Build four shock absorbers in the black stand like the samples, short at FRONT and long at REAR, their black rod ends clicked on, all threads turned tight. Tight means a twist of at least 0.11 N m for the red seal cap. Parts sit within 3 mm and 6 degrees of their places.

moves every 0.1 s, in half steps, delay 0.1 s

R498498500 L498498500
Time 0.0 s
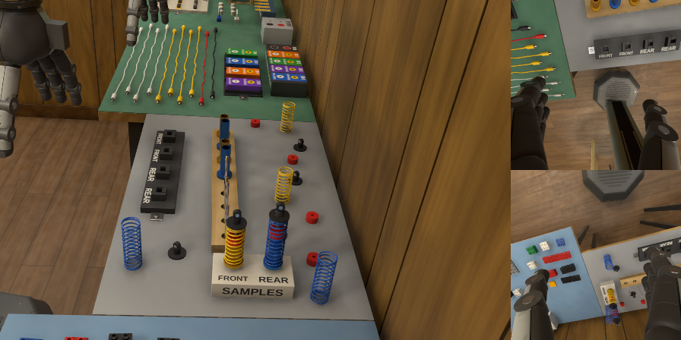C533 R435585405500600500516500599126t500425645i523574647m500574647r477574647e384494353 L451592519500600500485500401126t500576645i523426647m500426647r477426647e408502577

B502501504
B508502515
B515505529
B522507543
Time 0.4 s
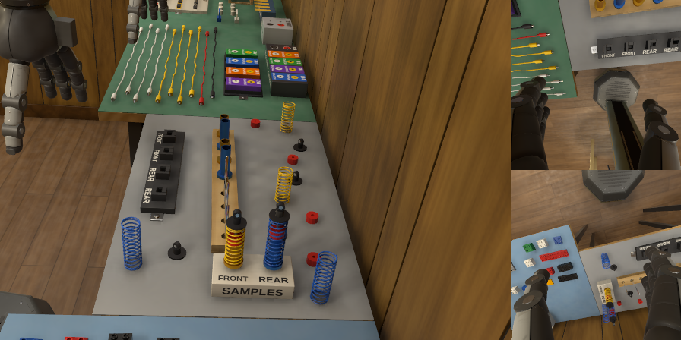C533 R440585409501600500512500599126t500425645i523574647m500574647r477574647e392494356 L451591524501600500490500401126t500576645i523426647m500426647r477426647e407502581

R504502504 B529510555
B534512564
B536514570
B537514572
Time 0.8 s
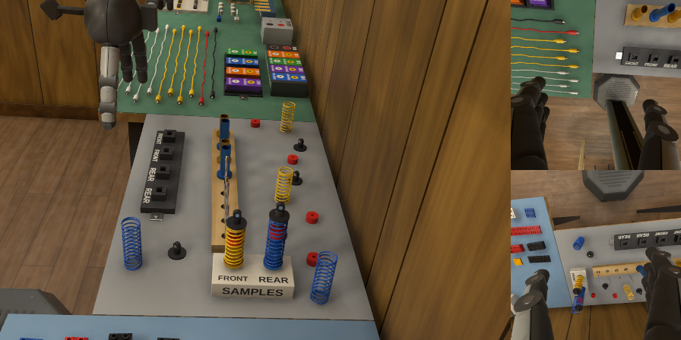C533 R464586434500600500493500600126t500425645i523574647m500574647r477574647e426494373 L454592549500600500508500400126t500576645i523426647m500426647r477426647e399502596

B537514573
B534513568
B531512563
B527509553
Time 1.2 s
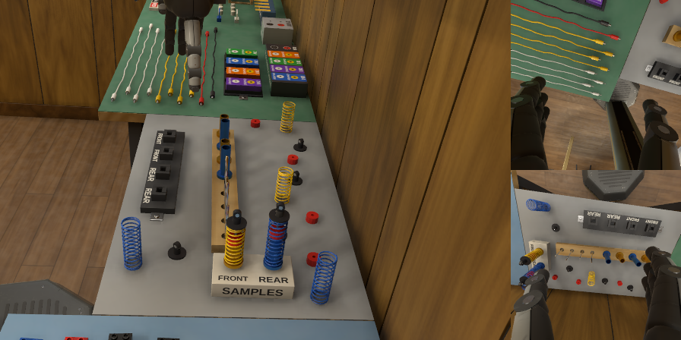C533 R481586463500600500475500597126t500425645i523574647m500574647r477574647e452494392 L450592574500600500527500404126t500576645i523426647m500426647r477426647e389502609

B521507540
B514504526
L496496492 B506502512
hold
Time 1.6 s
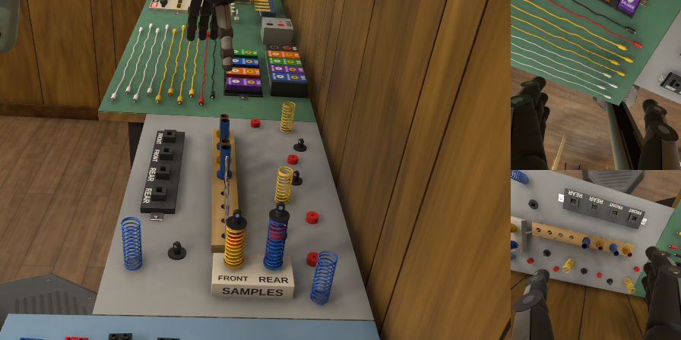C533 R489586482500600500464500593126t500425645i523574647m500574647r477574647e470494410 L446592589500600500537500407126t500576645i523426647m500426647r477426647e380502617

hold
hold
hold
hold
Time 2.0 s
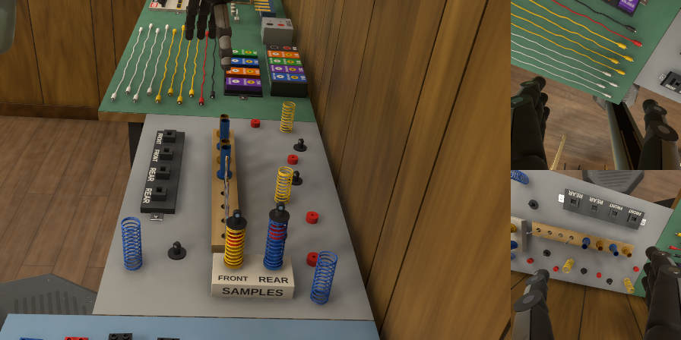C533 R489585481500600500464500593126t500425645i523574647m500574647r477574647e471494411 L446592588500600500537500407126t500576645i523426647m500426647r477426647e380502617

hold
hold
hold
Ri500501500r500501500
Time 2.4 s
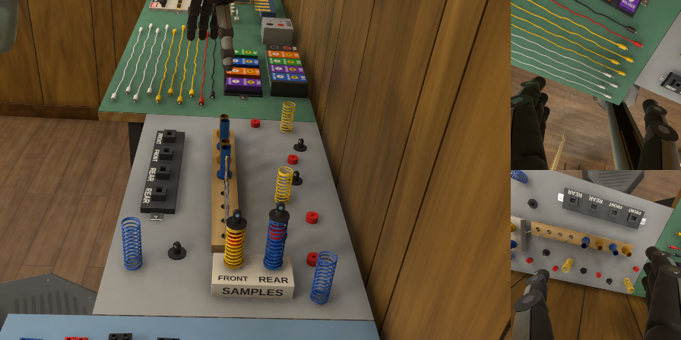C533 R489586481500600500464500593126t500425645i523574647m500574647r477574647e471494411 L446592588500600500537500407126t500576645i523426647m500426647r477426647e380502617

Ri500508497r500508497
Ri500514493r500514493
Ri500524485r500524485
Ri500520487r500520487
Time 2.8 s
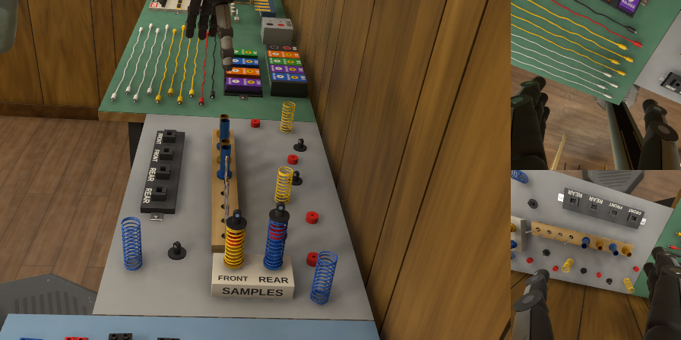C533 R489586481500600500464500593126t500425645i523587641m500574647r477587641e471494411 L446592588500600500537500407126t500576645i523426647m500426647r477426647e380502617

Ri500515489r500515489
Ri500508494r500508494
hold
hold
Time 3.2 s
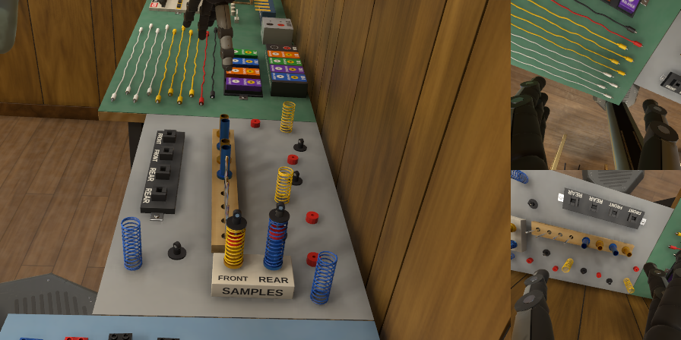C533 R489586481500600500464500593126t500424645i523602629m500574647r477602629e471494411 L446592588500600500537500407126t500576645i523426647m500426647r477426647e380502617

R504510502500496500500t500503500m500498500
R508522506500494500500t500506500m500494500
R508528506500492500500t500509500m500491500
R508528506502490500500t500511500m500490500
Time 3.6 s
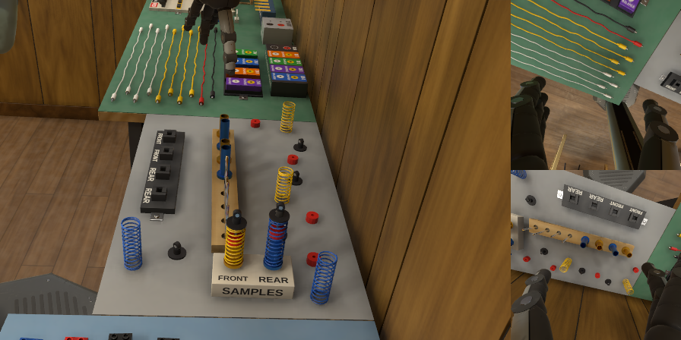C533 R491590482500600500461500592120t500430645i523603629m500568647r477603629e473496413 L446592588500600500537500407126t500576645i523426647m500426647r477426647e380502617

R506528506502488500500t500510500m500489500
R506528504502488500500t500508500m500489500
R506528504502488500500t500506499m500489499
R504530504502486502500t500506499m500489499
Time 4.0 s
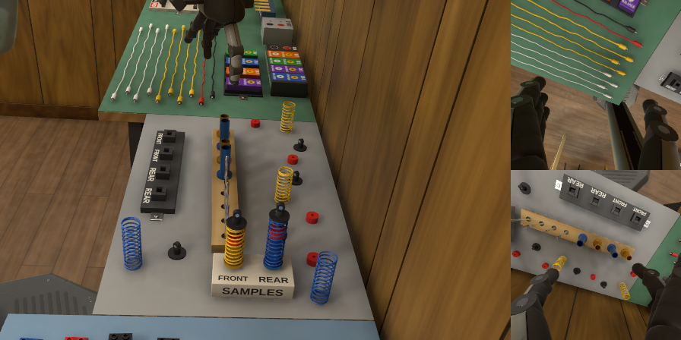C533 R493596484500600501452499588097t500440646i523603629m500555647r477603629e476499414 L446592588500600500537500407126t500576645i523426647m500426647r477426647e380502617

R506530504502484500500t500506500m500489500
R506530502502484500500t500507500m500489500
R504528502502486500500t500508500m500489500e509508514
R502530502502484500500t500509500m500488500e509510514
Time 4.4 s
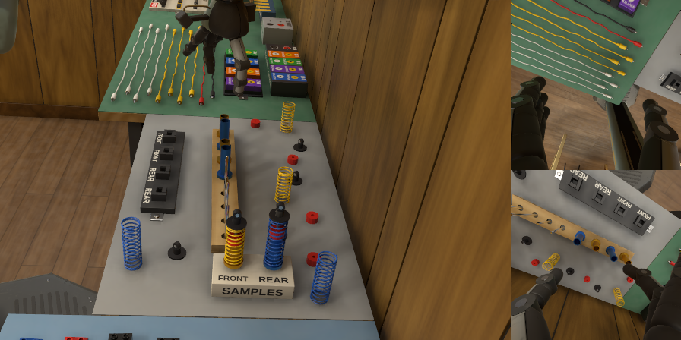C533 R494602485499600502444498583080t500446645i523603629m500543646r477603629e478502416 L446592588500600500537500407126t500576645i523426647m500426647r477426647e380502617

R502528502502484500500t500509500m500488500e514524507
R502530502502484500500t500509500m500489500e520538503
R504530502500484502500t500509500m500495500e518532505
R504530502500484502500t500509500m500496500
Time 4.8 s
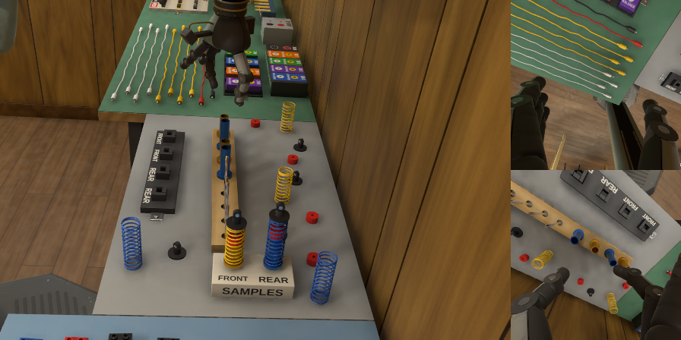C533 R495610485498600502433497574056t500456645i523603629m500530647r477603629e481508417 L446592588500600500537500407126t500576645i523426647m500426647r477426647e380502617

R502530502502484500500t500509500
R500530502502484500500t500510500
R500530500502486500500t500504499m500493499
R500530500502486500500t500518495i500497502m500472490r500497502e512524505
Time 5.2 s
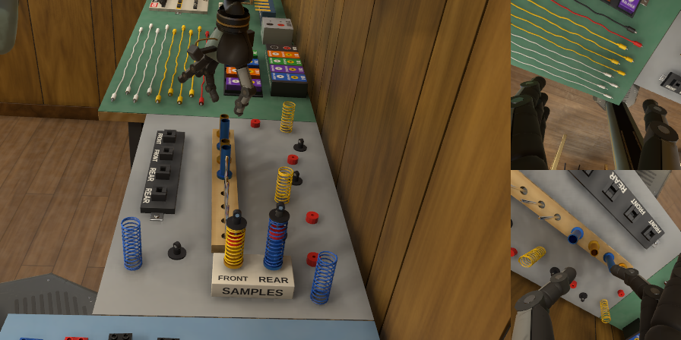C533 R496617486497600503425496566044t500465645i523603629m500527646r477603629e483511419 L446592588500600500537500407126t500576645i523426647m500426647r477426647e380502617

R500530498502488500500t500502500i500499500m500501500r500499500e516538501
R502530498500488500500t500503500i500500499m500503501r500500499
R500532500500488502500i500502498m500516505r500502498
R498530500500490500500t500499501m500508502
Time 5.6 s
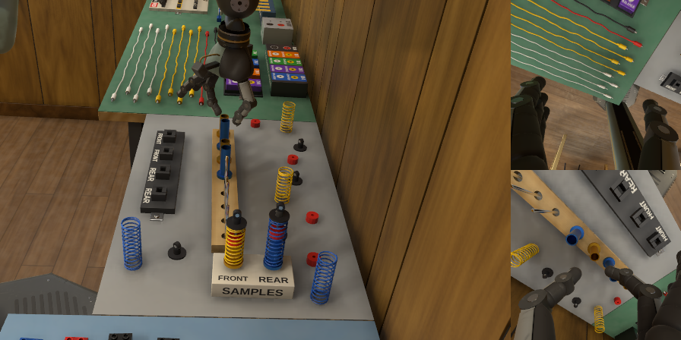C533 R497623486496600503419495559033t500471644i523601630m500522645r477601630e485517419 L446592588500600500537500407126t500576645i523426647m500426647r477426647e380502617

R498526500502492500500i500500501r500500501
R498520498502494500500i500501500r500501500
R498510498
R498504498
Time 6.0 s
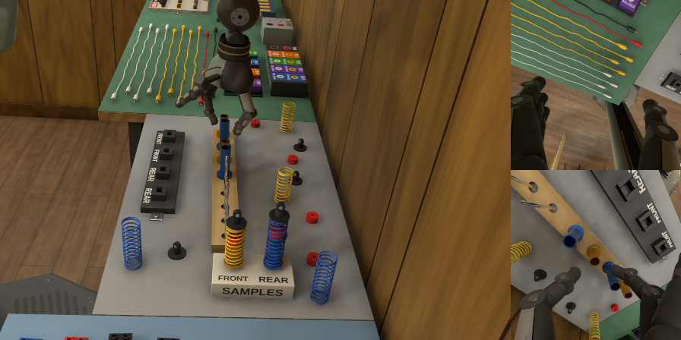C533 R497628486496600503416495555040t500470645i523603629m500527647r477603629e487520420 L446592588500600500537500407126t500576645i523426647m500426647r477426647e380502617

hold
hold
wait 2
R498496498
R496496496
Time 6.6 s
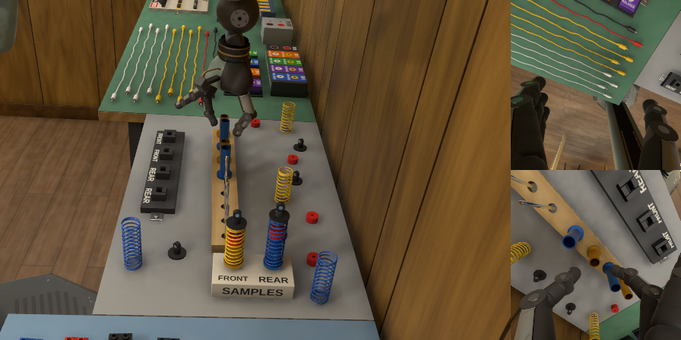C533 R497628486496600503416495555040t500470645i523603629m500527647r477603629e487520420 L446592588500600500537500407126t500576645i523426647m500426647r477426647e380502617

hold
hold
hold
R500516502t500504500m500496500
R500536504t500505500m500495500
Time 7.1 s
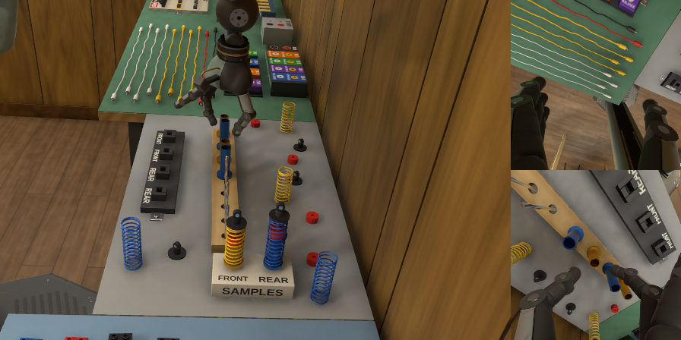C533 R496628486496600503416495555040t500470645i523603629m500527647r477603629e487521420 L446592588500600500537500407126t500576645i523426647m500426647r477426647e380502617

R500546502t500505500m500495500
R500546502t500505500m500495500
R498536500t500505500m500495500
R498524498t500505500m500495500
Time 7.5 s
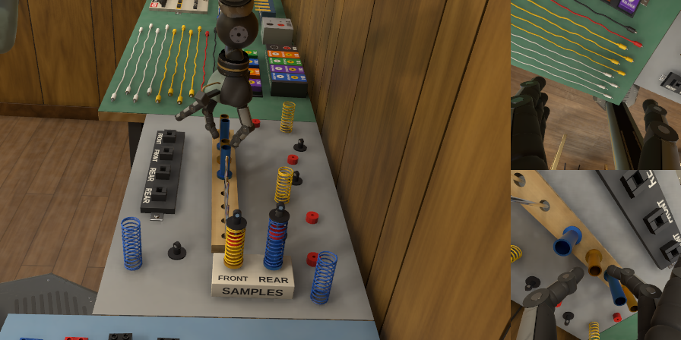C533 R497637487496600503416495555030t500475645i523603629m500522647r477603629e489526423 L446592588500600500537500407126t500576645i523426647m500426647r477426647e380502617

R498512498t500505500m500495500
R498504500t500505500m500495500
R498500500t500505500m500495500
Rt500505500m500495500
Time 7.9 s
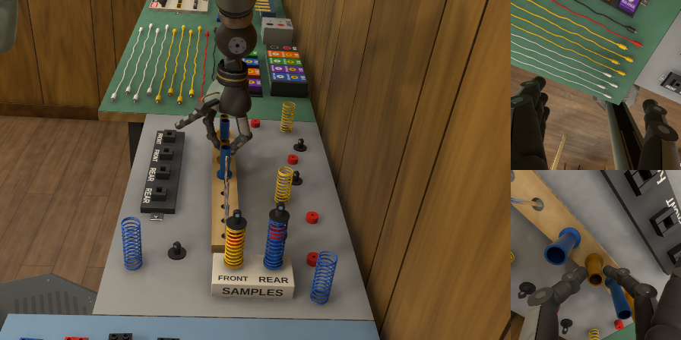C533 R497641487496600503416495555018t500481645i523603629m500516647r477603629e490528423 L446592588500600500537500407126t500576645i523426647m500426647r477426647e380502617

Rt500502499i500499501m500496498r500499501
R498498498t500505498i500497503m500491496r500497503
R498486498i500493506r500493506e500506494
R498470500t500506498i500492506m500491497r500492506e499504488
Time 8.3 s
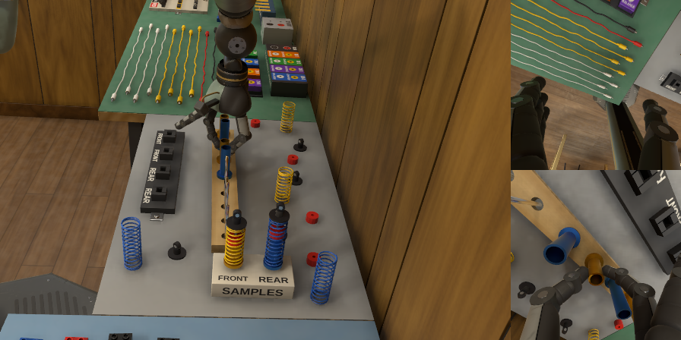C533 R497641487496600503416495555015t500482645i523602630m500515646r477602630e489529423 L446592588500600500537500407126t500576645i523426647m500426647r477426647e380502617

R488458507i500493506r500493506e498490494
R473454515i500494505r500494505e496478506
R450462534i500493504r500493504e497476530
R430472549500502500500i500496503r500496503
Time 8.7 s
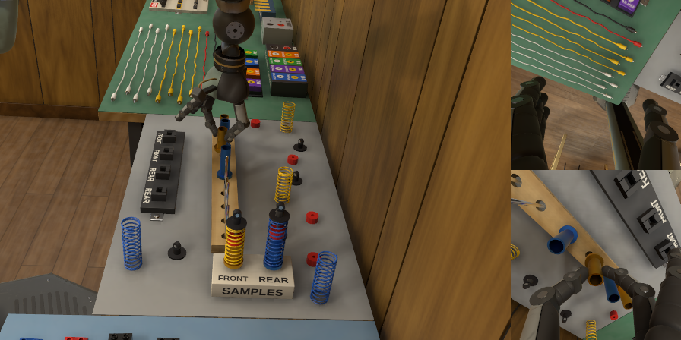C533 R494633489496600503416495555015t500482645i523594636m500515646r477594636e489526422 L446592588500600500537500407126t500576645i523426647m500426647r477426647e380502617

R422484556
R422490556
R430496549500502502500
R440502541
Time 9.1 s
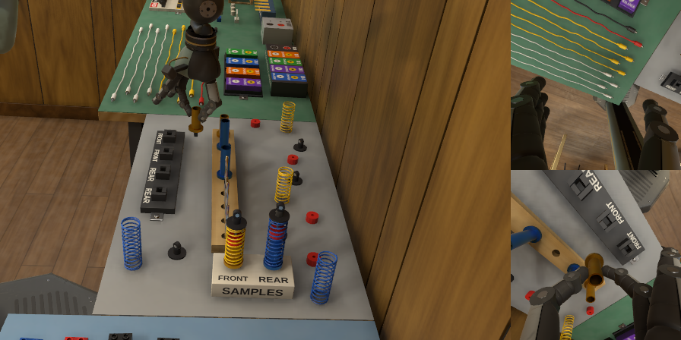C533 R477629502496600503417495555015t500482645i523590639m500515647r477590639e489524436 L446592588500600500537500407126t500576645i523426647m500426647r477426647e380502617

R451506532
R461506524
R473508515
R484508507
